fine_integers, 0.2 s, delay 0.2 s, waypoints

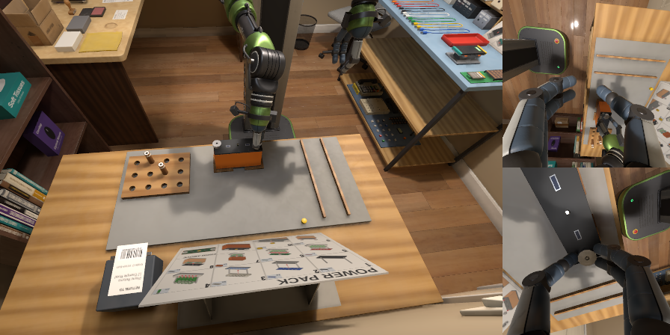R 576 -152 125, -5 1 -100, -96 26 5, 23, tips 0 -20 146, 12 19 146, -12 19 146. L 455 103 306, 0 -1 -100, 100 0 0, 30, tips 0 24 145, 12 -23 146, -12 -23 147. Base. Camera 1040 -245 688, -54 9 -84, 11 99 3
57644,-15212,12517,18893,-24665,-601,2252,0,-2043,14567,1151,1890,14605,-1152,1948,14633,45454,10346,30612,22169,22145,-152,2962,0,2394,14499,1152,-2251,14649,-1152,-2305,14659,0,0,0

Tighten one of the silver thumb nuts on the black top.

57823,-15303,12538,21066,-23025,-433,400,0,-1165,14172,1151,1409,14434,-1152,1399,14435,45407,10329,30633,22124,22108,-38,2973,0,2313,14491,1152,-2223,14641,-1152,-2221,14653,60,-16,-1
